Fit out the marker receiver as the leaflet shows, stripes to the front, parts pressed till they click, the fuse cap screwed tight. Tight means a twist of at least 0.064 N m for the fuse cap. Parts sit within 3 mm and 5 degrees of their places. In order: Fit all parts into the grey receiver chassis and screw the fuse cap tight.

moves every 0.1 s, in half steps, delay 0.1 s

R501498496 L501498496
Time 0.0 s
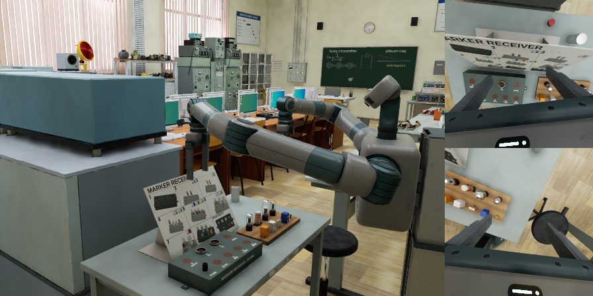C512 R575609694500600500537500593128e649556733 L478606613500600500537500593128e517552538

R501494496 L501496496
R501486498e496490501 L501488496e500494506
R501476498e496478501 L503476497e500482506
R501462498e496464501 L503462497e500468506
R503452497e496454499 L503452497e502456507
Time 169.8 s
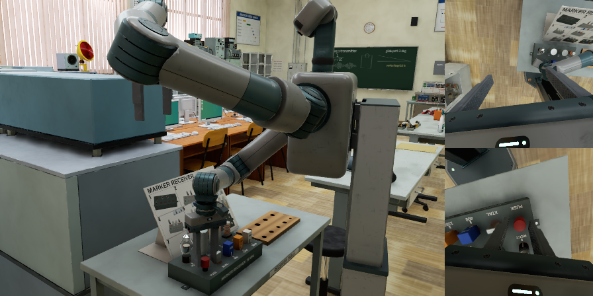C512 R490656530500600500415500447048e516598610 L455534506500600500537500593128e466492426

R503408499e443424509
R507388498e436408506
R515378493e432394501
R530378483e431386490
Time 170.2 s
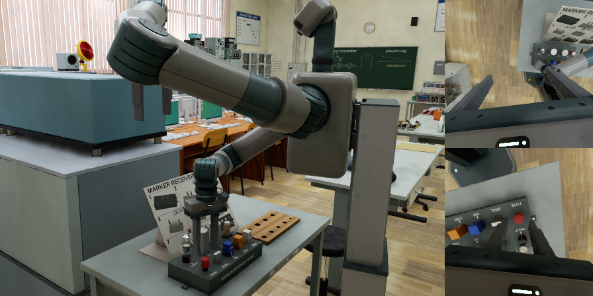C512 R489645529500600500415500447048e507586612 L455534506500600500537500593128e466492426

R542384473e435384479
R553400466e446394468
R556416463
R550438469
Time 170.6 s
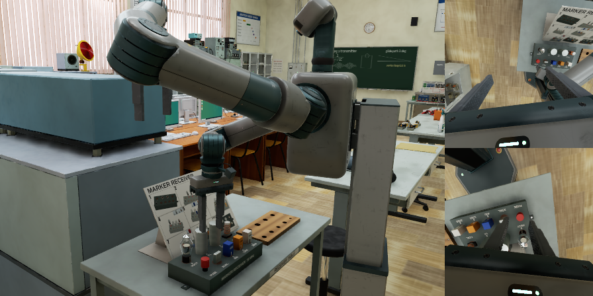C512 R495623525499600500415499447048e496568609 L455534506500600500537500593128e466492426

R536456477e483462470
R521474489e488470485
hold
R506496500
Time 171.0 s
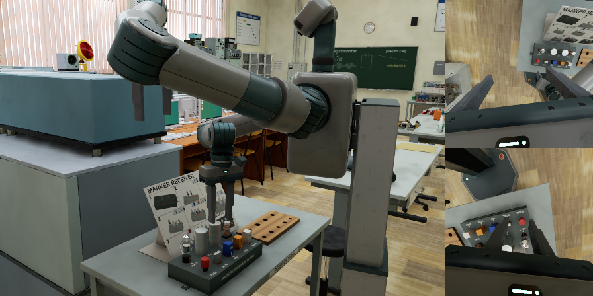C512 R501615521500600500415500447048e493560604 L455534506500600500537500593128e466492426

hold
hold
hold
hold
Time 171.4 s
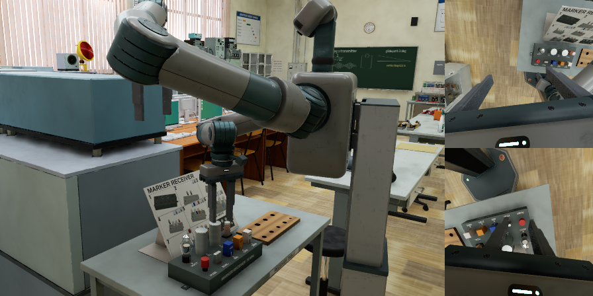C512 R502614521500600500415500447048e492559604 L455534506500600500537500593128e466492426

hold
hold
hold
hold
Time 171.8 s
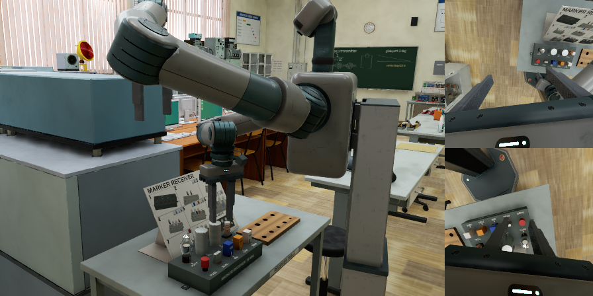C512 R502614521500600500415500447048e492559604 L455534506500600500537500593128e466492426

done
